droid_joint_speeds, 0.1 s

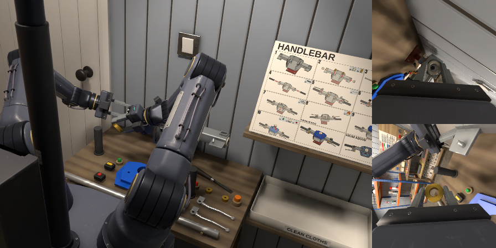R joints -16 58 4 89 61 43 -59, 478 160 175, -9 87 -49, 42 -41 -81, 47. L joints 30 61 6 67 60 65 -15, 639 228 140, 43 -87 -25, 50 -1 86, 35. Torso joints 560. Base. Camera -473 -458 850, 81 31 -50, 40 -91 9

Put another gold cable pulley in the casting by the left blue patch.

[-0.04, -0.12, -0.29, -0.21, 0.08, 0.23, 1.42, 0.66, 0.01, 0.03, 0.01, -0.05, -0.01, 0.04, -0.02, 0.78, 0.000, 0.000, 0.000, 0.00]
